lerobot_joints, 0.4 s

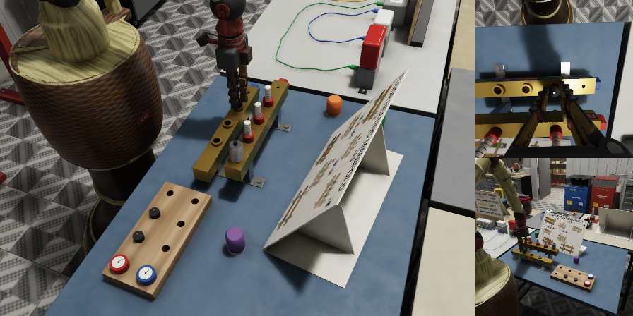R joints -17 7 43 106 1 25 6, 450 130 108, -1 0 -100, -18 98 0, 22. Torso joints 278. Base. Camera 1002 -612 859, -42 54 -73, 84 54 -8
{"j1.pos": -16.8, "j2.pos": 7.0, "j3.pos": 42.6, "j4.pos": 105.5, "j5.pos": 0.7, "j6.pos": 24.9, "j7.pos": 5.8, "grip.pos": 17, "t1.pos": 278.2, "forward.pos": 0.0, "left.pos": 0.0, "turn_left.pos": 0.0}

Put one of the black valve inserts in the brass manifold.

{"j1.pos": -16.8, "j2.pos": 7.6, "j3.pos": 43.0, "j4.pos": 105.2, "j5.pos": 0.7, "j6.pos": 24.2, "j7.pos": 5.8, "grip.pos": 0, "t1.pos": 278.2, "forward.pos": 0.0, "left.pos": 0.0, "turn_left.pos": 0.0}
